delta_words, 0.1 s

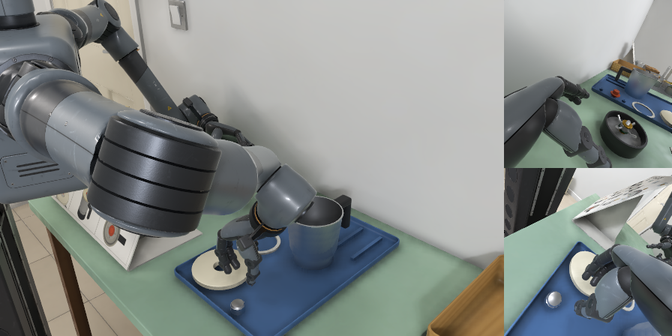R -42 556 675, 1 100 0, -69 0 73, 35, tips 17 21 124, 26 73 125, 6 73 125, -13 40 67. L -84 551 1132, 2 55 -83, -100 9 4, 96, tips 17 13 122, 29 -106 123, 6 -107 125, -13 -40 67. Base. Camera 618, -2 45 89, 100 4 0

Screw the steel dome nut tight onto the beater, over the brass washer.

R left 3 down 8 near 28 tipleft 1 open 1t500500500i500500500m500500500r500500501 L right 0t500500500i500500500m500500500r500500500 B500500500
